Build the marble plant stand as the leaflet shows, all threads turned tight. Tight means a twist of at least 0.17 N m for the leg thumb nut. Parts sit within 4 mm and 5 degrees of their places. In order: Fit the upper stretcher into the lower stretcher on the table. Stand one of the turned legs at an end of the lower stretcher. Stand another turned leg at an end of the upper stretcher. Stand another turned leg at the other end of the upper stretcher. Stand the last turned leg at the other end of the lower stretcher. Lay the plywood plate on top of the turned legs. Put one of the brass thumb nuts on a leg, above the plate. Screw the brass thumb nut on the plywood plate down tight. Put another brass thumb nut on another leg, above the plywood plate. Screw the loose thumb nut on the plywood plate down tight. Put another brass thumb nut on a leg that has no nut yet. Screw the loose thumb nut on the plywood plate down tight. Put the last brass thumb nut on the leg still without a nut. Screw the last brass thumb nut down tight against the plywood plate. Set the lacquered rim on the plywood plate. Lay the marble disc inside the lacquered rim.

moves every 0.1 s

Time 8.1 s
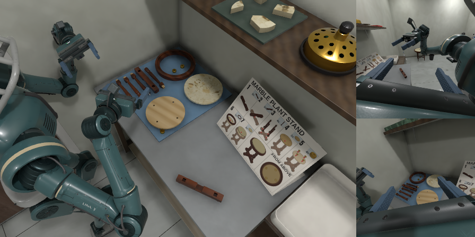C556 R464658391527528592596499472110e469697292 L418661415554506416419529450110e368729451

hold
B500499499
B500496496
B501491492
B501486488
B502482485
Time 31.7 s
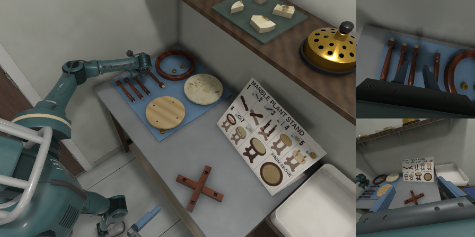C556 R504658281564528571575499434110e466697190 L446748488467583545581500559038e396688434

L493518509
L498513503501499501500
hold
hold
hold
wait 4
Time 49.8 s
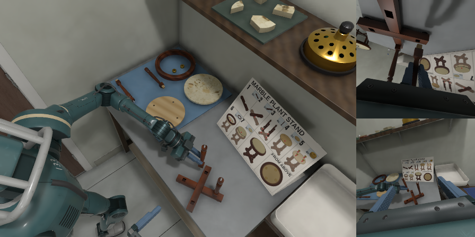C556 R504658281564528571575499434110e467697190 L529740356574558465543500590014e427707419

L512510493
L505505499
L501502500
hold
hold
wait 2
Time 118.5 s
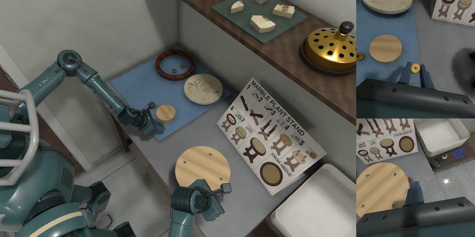C556 R538704310552582525547497412000e490676226 L484750406560577523536500407022e397672431

L501440469500512499500
L501440462500515500500
L501441458500516500500e498458491
L502445457500516500500e499460488
L502448459500515499500e499465487
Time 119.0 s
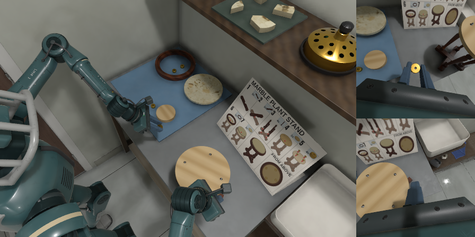C556 R538704310552582525547497412000e490676226 L484720386564577507510501401022e395651428

L501452461500513499500
L500463470500510500500
L501474480499506500500
L501488490499503500500
L500496497
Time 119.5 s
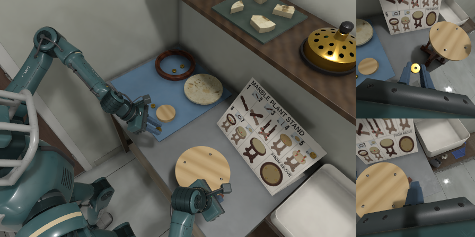C556 R538704310552582525547497412000e490676226 L485706375564577498497500400022e395640423

hold
hold
B501500499
B506501491
B517503475
B530504457
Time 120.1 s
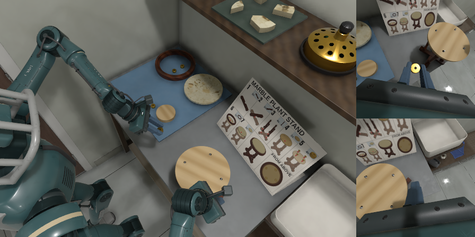C556 R540704307553581523544497410000e489676225 L488705374565576496494500400022e400640425

B540505443
B546505435
B548505432
B546505435
B538505444
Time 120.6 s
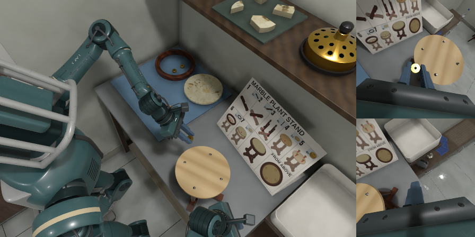C556 R553705287557582511523497403000e485676218 L518706364562577482472500404022e443640433

B529504457
L498499499500500499500 B518502473
hold
L499499500
hold
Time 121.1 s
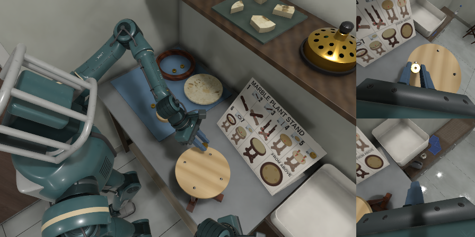C556 R556704279557582506515497401000e482676216 L527706358560576477464500407022e459641434

hold
hold
hold
hold
L499500499
